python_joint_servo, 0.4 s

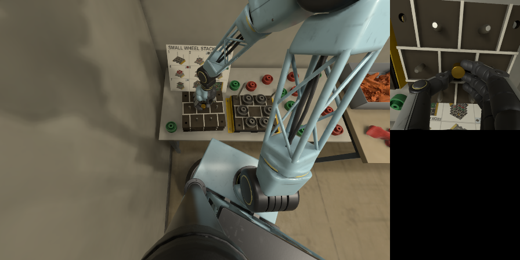R joints -30 31 20 127 -24 25 -50, 403 373 116, 0 1 -100, -48 88 1, 13, tips 0 -13 174, 30 20 175, 0 23 176, -30 31 177. Torso joints 566. Base. Camera -12 228 869, 29 15 -95, 45 -89 0
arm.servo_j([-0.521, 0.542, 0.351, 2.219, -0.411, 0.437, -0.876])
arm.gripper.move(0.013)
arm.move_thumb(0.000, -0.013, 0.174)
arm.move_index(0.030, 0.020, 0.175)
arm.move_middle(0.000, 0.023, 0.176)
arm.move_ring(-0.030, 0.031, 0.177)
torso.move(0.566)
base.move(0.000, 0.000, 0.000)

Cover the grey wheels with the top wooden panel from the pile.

arm.servo_j([-0.485, 0.498, 0.392, 2.217, -0.378, 0.485, -0.906])
arm.gripper.move(0.000)
arm.move_thumb(0.000, 0.001, 0.168)
arm.move_index(0.030, 0.009, 0.171)
arm.move_middle(0.000, 0.012, 0.172)
